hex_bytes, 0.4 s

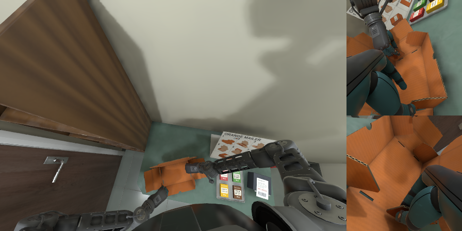R 124 950 -46, 2 98 18, -98 5 -17, 0, tips 16 38 123, 17 49 125, 7 45 63, -11 43 55. L -73 878 -189, -3 99 15, -86 5 -50, 18, tips 15 -24 124, 15 -69 126, 6 -44 75, -10 -40 66. Base. Head -12 69. Camera 1809, 0 93 36, 100 0 0

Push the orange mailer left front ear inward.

800800800800800800FFB8008008008008008008008008008008008007DB7E291E800800800D15800800800800800800800800800800800800800800800800800
